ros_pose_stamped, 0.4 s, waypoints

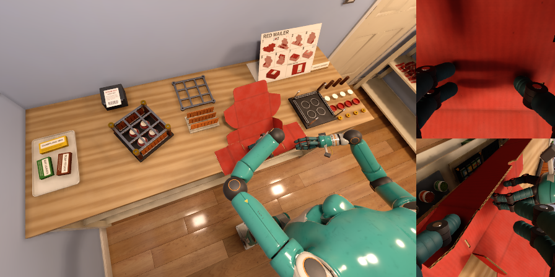R 430 -140 94, 28 80 -54, 17 51 84, 56, tips 0 -35 146, 12 37 147, -12 37 147. L 518 41 22, 19 -3 -98, 3 100 -3, 60, tips 0 39 145, 12 -39 147, -12 -38 147. Base. Camera 275 500 974, 35 -21 -91, -34 -94 8
right_pose: {position: {x: 0.4304, y: -0.1399, z: 0.0940}, orientation: {x: 0.141, y: 0.865, z: 0.475, w: 0.083}}
right_gripper: {position: 0.0556}
right_thumb: {thumb_x: 0.0000, thumb_y: -0.0354, thumb_z: 0.1457}
right_index: {index_x: 0.0115, index_y: 0.0373, index_z: 0.1469}
right_middle: {middle_x: -0.0115, middle_y: 0.0374, middle_z: 0.1468}
left_pose: {position: {x: 0.5183, y: 0.0408, z: 0.0218}, orientation: {x: 0.014, y: 0.995, z: -0.015, w: 0.094}}
left_gripper: {position: 0.0600}
left_thumb: {thumb_x: 0.0000, thumb_y: 0.0385, thumb_z: 0.1454}
left_index: {index_x: 0.0115, index_y: -0.0394, index_z: 0.1473}
left_middle: {middle_x: -0.0115, middle_y: -0.0377, middle_z: 0.1467}
base: {forward: 0.0000, left: 0.0000, turn_left: 0.000}

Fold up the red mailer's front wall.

right_pose: {position: {x: 0.4070, y: -0.2125, z: 0.0639}, orientation: {x: 0.099, y: 0.863, z: 0.491, w: 0.062}}
right_gripper: {position: 0.0585}
right_thumb: {thumb_x: 0.0000, thumb_y: -0.0377, thumb_z: 0.1447}
right_index: {index_x: 0.0115, index_y: 0.0376, index_z: 0.1469}
right_middle: {middle_x: -0.0115, middle_y: 0.0380, middle_z: 0.1470}
left_pose: {position: {x: 0.5156, y: 0.0414, z: 0.0098}, orientation: {x: 0.017, y: 0.996, z: -0.001, w: 0.092}}
left_gripper: {position: 0.0628}
left_thumb: {thumb_x: 0.0000, thumb_y: 0.0382, thumb_z: 0.1454}
left_index: {index_x: 0.0115, index_y: -0.0457, index_z: 0.1490}
left_middle: {middle_x: -0.0115, middle_y: -0.0382, middle_z: 0.1469}
base: {forward: 0.0000, left: 0.0001, turn_left: 0.000}
